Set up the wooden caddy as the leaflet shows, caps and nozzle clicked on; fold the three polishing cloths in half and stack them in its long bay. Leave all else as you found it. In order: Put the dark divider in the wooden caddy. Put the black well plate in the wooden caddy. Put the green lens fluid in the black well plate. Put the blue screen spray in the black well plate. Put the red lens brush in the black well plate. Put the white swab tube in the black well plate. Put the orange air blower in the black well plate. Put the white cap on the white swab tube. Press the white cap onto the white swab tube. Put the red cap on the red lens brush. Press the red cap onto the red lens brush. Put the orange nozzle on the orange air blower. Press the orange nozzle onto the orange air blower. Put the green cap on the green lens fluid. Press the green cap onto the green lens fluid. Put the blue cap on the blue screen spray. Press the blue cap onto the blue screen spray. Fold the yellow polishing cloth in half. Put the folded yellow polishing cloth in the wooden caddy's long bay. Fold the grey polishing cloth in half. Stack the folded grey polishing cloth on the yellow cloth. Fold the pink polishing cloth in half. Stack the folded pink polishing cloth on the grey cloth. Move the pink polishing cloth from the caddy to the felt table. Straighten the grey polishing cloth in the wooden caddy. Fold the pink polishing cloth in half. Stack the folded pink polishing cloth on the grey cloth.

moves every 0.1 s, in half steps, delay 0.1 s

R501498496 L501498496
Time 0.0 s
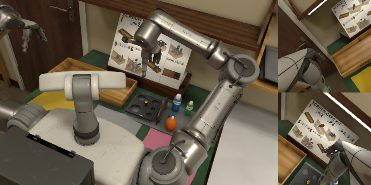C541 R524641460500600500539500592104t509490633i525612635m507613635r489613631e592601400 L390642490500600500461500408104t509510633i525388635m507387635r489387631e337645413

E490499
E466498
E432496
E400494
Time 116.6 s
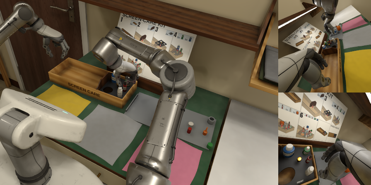C541 R503664456498600504589501545032t515527634i526575635m507574636r489544571e547601383 L415652487500600499401500487035t514475634i525424635m507424635r489457571e346641424

R559498460497484499500t500502500m500499500r500500501
R559498460500484500500t500503499i500499500m500498499r500499500
R557498461500484500500t500506499i500498500m499496499r500500498
R559498460497484499500t500499500i500501500m499500500r500500499
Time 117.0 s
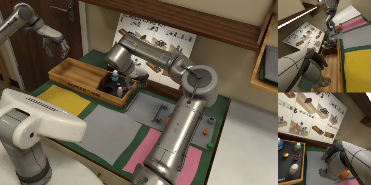C541 R513664449498600503584500554027t515530634i526573635m507572635r489543571e558600377 L415652487500600499401500487035t514475634i525424635m507424635r489457571e345641424

R559498460497484499500i500500501m500502501r500500501
R559500460499484498500t499496501
R559500460499484498500i500499500r500500501
R558498458497484499500
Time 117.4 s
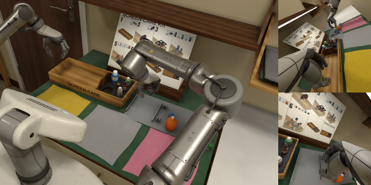C541 R527664440499600502576499565028t515529634i526573636m507573635r489543571e575600363 L415652487500600499401500487035t514475634i525424635m507424635r489457571e345641424

R557498461498482501500
R557498461498482501500
R559500460499484498500
R559498460499484498500
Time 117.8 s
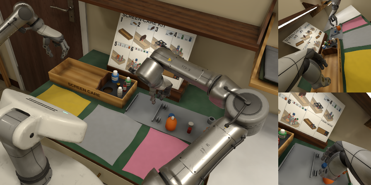C541 R539664432499600501567500574028t515529634i526572635m507573635r489543571e586602349 L415652487500600499401500487035t514475634i525424635m507424635r489457571e345641424

R559498460500484500500
R557502461498484501500
R550510464499486498500
R540522473499490498500
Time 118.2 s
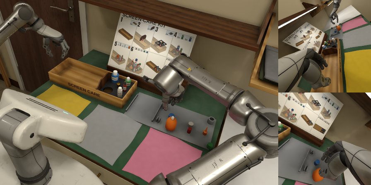C541 R550664425499600501559500581028t515529634i526572635m507573635r489543571e593604338 L415652487500600499401500487035t514475634i525424635m507424635r489457571e345641424

R523532483500494500500
R510538493
R503536497
R499526498
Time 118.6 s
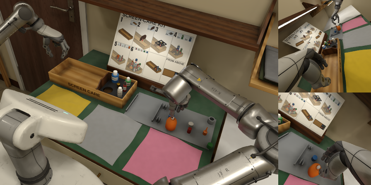C541 R555672421500600500554500584028t515529634i526572635m507573635r489543571e597608332 L415652487500600499401500487035t514475634i525424635m507424635r489457571e346641424

R498514496
hold
hold
hold
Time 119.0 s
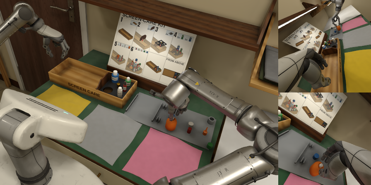C541 R555674421500600500554500584028t515529634i526572635m507573635r489543571e597609333 L415652487500600499401500487035t514475634i525424635m507424635r489457571e345641424

R502502499
R502506499
R502512499
R500514500e497500508
R499512498
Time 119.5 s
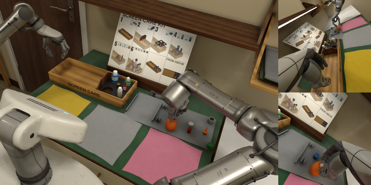C541 R555677421500600500554500584028t515529634i526572635m507573635r489543571e597609333 L415652487500600499401500487035t514475634i525424635m507424635r489457571e345641424

R499506498
R501502497
hold
hold
hold
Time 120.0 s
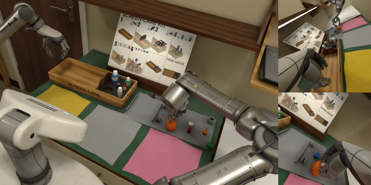C541 R555678421500600500554500584028t515529634i526572635m507573635r489543571e597609334 L415652487500600499401500487035t514475634i525424635m507424635r489457571e346641424

Rt501504500i500497500m500496500
Rt501505500i500495500m500495500
Rm500495500
Rt501504500i500495500m500494500
Rt501504500i500495500m500495500
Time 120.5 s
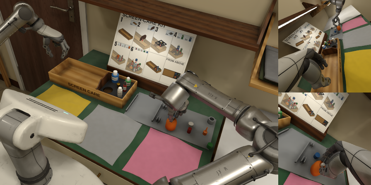C541 R555678421500600500554500584018t516533634i526568635m507568636r489543571e597609334 L415652487500600499401500487035t514475634i525424635m507424635r489457571e346641424

Ri500495500m500494500
Rt501504500i500495500m500500499
Rt500499500i500495500m500501499
Ri500495500
